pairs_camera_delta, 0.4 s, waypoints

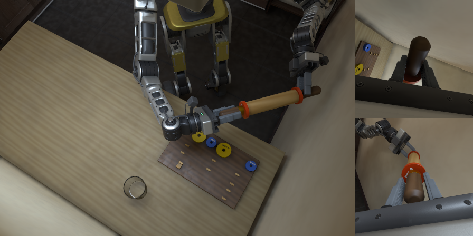R 183 -19 926, 96 -25 11, 21 41 -89, 40. L 420 -83 953, -9 97 -21, 6 -21 -98, 30. Base. Camera 1139, -4 -35 -94

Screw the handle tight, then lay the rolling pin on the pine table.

R: position x=+0 y=+0 z=+0 rotation rx=-43.2 ry=+11.4 rz=-5.1 grip=-13 | L: position x=+0 y=-1 z=-1 rotation rx=-0.5 ry=-0.8 rz=+0.3 grip=-30 | base forward=+0 left=+0 turn_left=+0.0
